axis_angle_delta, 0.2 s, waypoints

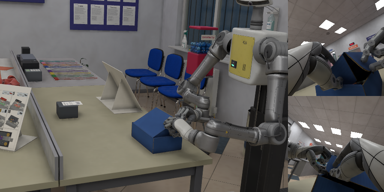R 497 154 113, 66 61 -44, 48 11 87, 0, tips 17 39 135, 17 63 136, 7 47 80, -10 44 71. L 576 199 107, 29 -82 -50, -50 31 -81, 21, tips 15 -28 132, 16 -83 136, 7 -47 80, -11 -43 71. Base. Camera 1157 1677 667, -28 -93 -25, -96 28 5

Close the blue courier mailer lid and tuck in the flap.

right position: 1.6 0.0 0.7; rotation: 0.10 -0.79 -0.61 0.8; thumb: 0.0 0.2 0.0; index: 0.1 -0.4 -0.1; ring: 0.0 0.0 0.0
left position: 0.1 -0.4 -1.2; rotation: -0.99 -0.16 0.00 1.5; gripper: 5.1; thumb: -0.5 3.1 -0.1; index: 0.0 0.0 0.0; middle: 0.0 0.0 0.1; ring: 0.0 0.0 0.0
base: 0.0 0.0 0.0
